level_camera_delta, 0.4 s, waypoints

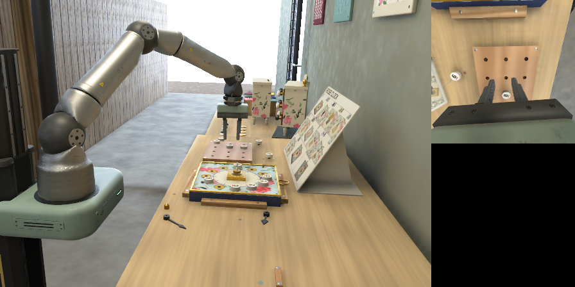R 68 371 1392, 0 100 0, -100 0 2, 36. Base. Camera 453, 1 28 96, 100 -3 0

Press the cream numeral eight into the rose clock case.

R500530566501500500500 B500500500
